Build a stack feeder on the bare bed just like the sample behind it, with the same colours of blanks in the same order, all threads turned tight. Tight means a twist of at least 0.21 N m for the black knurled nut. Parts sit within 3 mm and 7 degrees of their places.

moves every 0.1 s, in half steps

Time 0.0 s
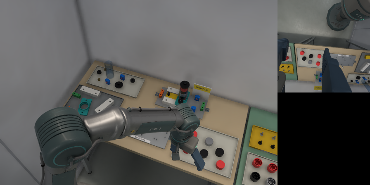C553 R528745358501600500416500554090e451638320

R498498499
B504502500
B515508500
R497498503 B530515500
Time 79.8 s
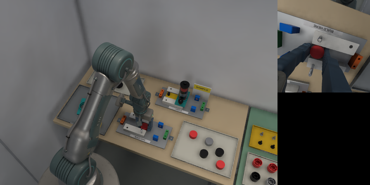C553 R494815431501600500407501537038e472662400

hold
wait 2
R498498499500500500510
R498498499500500500507
hold
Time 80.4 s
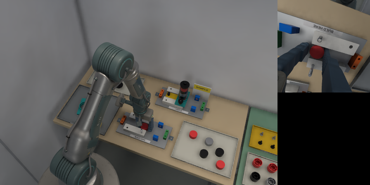C553 R493815431501600500407501537047e472662400

hold
R500496498
R498494499
R498484499
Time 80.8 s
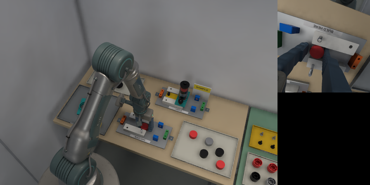C553 R493814430501600500407501537045e472662400

R496468499
R488454501500498500500
R466450502
R437456505500496502489
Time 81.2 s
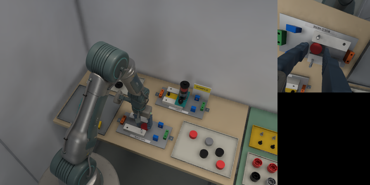C553 R491807431501600500407501536045e467657395

R405466507501494504500
R380474507501492506500
R366480508502490508500
R360484510502490508500
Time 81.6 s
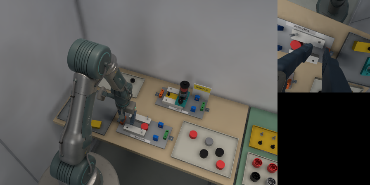C553 R469801433498600501405498532034e454651394

R360490510502488508500
R360492510502490508500
R362496509502490510500
R370498509502490510500
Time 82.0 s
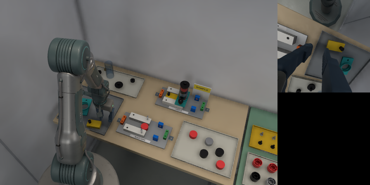C553 R441800435494600501403494525034e439649394

R391506508502492508500
R417512506501496506500
R451522504
R477524499501498504500
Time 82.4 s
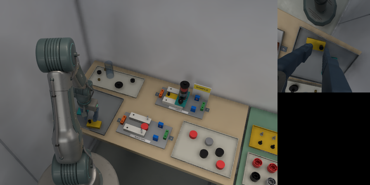C553 R423803437492600502403492521034e431651398

R494514499
hold
hold
hold
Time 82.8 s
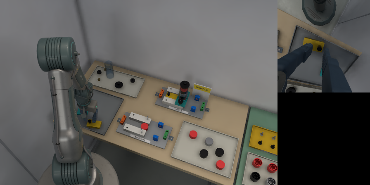C553 R422805437491600502403490520034e430653400

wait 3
R501498498
hold
hold
R501498496
hold
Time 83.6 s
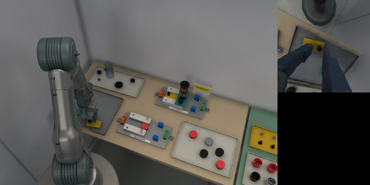C553 R422805437490600502403490520034e430653400

hold
hold
R501514496500500500492
R502528493
R505534495
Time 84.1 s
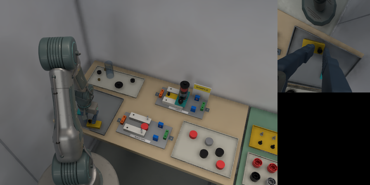C553 R423809436490600502403490520026e430654402

R505526497
R505512497
R503502495500498500474
hold
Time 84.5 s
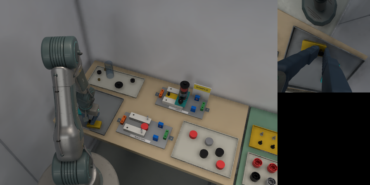C553 R423812436490600501402490519015e431657406

hold
hold
R500494498
R503478497502502500500
R510458498
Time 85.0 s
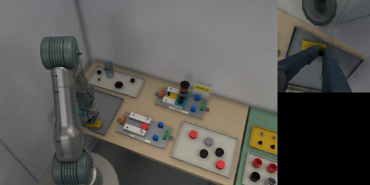C553 R424809436491600502402490520015e431656404

R531450499500504500500
R557452498500506498500
R589462501498508499500
R614470501499510496500
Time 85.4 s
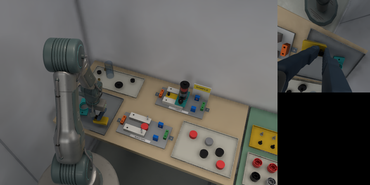C553 R437801436491600502403490524015e437650396

R630478501499512496500
R636482500499514494500
R633488498499514494500
R625494498499512494500
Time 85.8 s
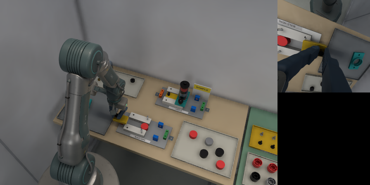C553 R463798436493600502406492533015e450650392

R603504499499508494500
R578512499499506494500
R545522499
R522526499
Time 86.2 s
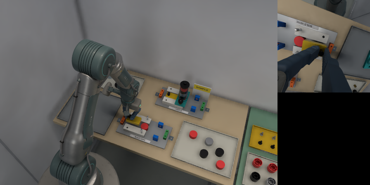C553 R477801436495600502407495537015e459653394

R506520499
hold
hold
hold
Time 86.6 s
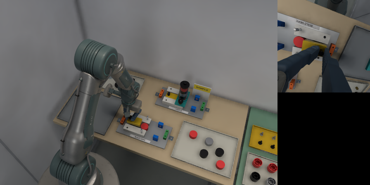C553 R478803437496600502407495536015e460654396

R500498498500502500500
hold
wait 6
R500500498
R498504499500502502500
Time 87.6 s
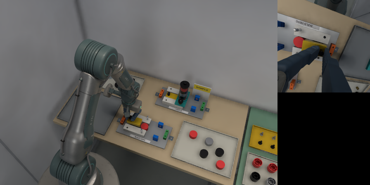C553 R478803437495600502407495537015e460654396

R498508500501502504500
R500508500
R500510498
R499510496
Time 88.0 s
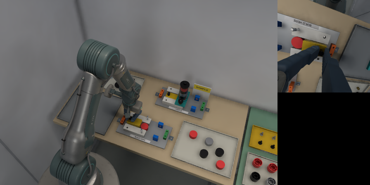C553 R478805437494600502408493538015e462656397

R497510497
R500508498
R500508498
R500510500
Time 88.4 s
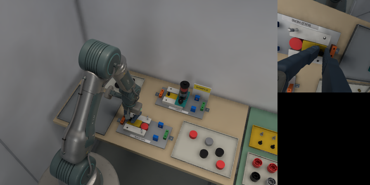C553 R478808437494600502408493538015e463657399

R500510498
R500510498
R500508498
R500508498
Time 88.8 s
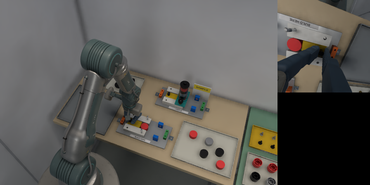C553 R478810437494600502408493538015e464659401

R500506498
R500498498
hold
hold
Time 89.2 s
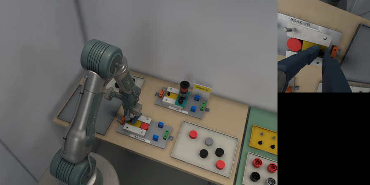C553 R478810437494600502408494538015e464659401

hold
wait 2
R498498499500500500510
R498498499500500500507
hold
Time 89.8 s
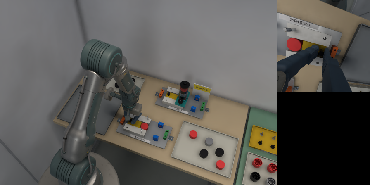C553 R477810437494600502408494538023e463659401

hold
R500496498
R500492498
R498484499500498500500
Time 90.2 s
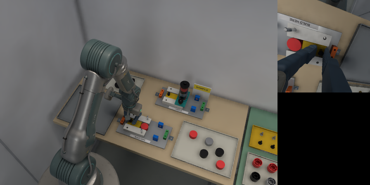C553 R477810437494600502408494538022e463659400

R494470499500490500500
R484462504500474500500
R468466512500450500500
R453478520500432500540
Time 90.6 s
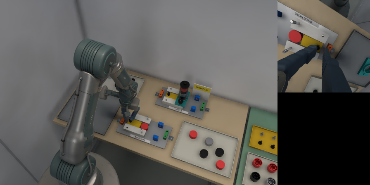C553 R473803438494600500401494514022e459655397

R446488524499420502540
R446494524499416502540
R448496521500416502539
R449498519500416500500
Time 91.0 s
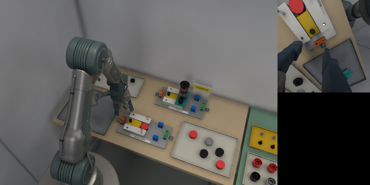C553 R462802444495600496410494457062e452655400

R453498518500416500500
R455498517500416502500
R455498517500416502500
R457500517500416502500
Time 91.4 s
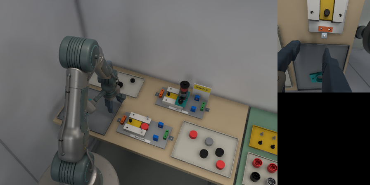C553 R454802447497600494443494418067e446656403

R457500519500416502500
R457500519500416502500
R455500517500416500500
R455500517500418500500
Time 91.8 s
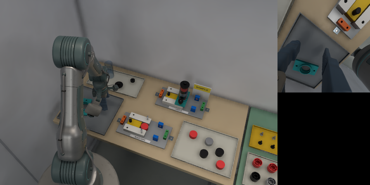C553 R444803452502600493507493400067e440657406

R457502519500418500500
R457502519500416502500
R455504519499416502500
R452504522500416502500
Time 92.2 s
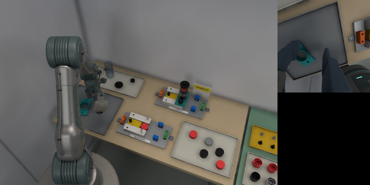C553 R435804456505600494561492421067e433659408

R450506523500416502500
R449510521500416502500
R449518521500418502500
R457526517500430502500
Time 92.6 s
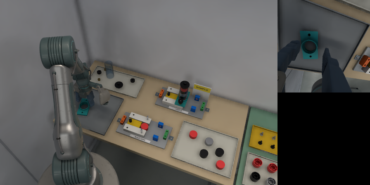C553 R424807461507600497594493468067e427662411

R474532511502450500500
R491526504502470500500
R498514499
hold
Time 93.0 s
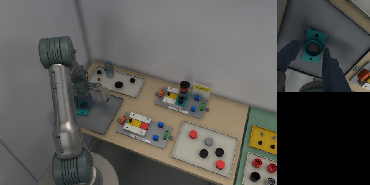C553 R422812462507600499599493486067e424666415

hold
hold
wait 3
R501500498
R501504498
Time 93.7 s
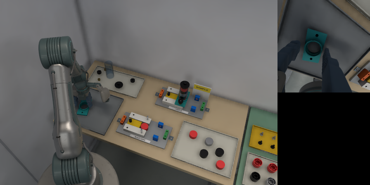C553 R422812462507600499599493486067e424666415

R501508498
R499510496
R499510496
R499510496
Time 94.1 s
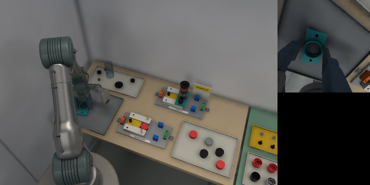C553 R422814462507600499599493486067e423667416

R500510498
R498508499
R498508499
R498508499
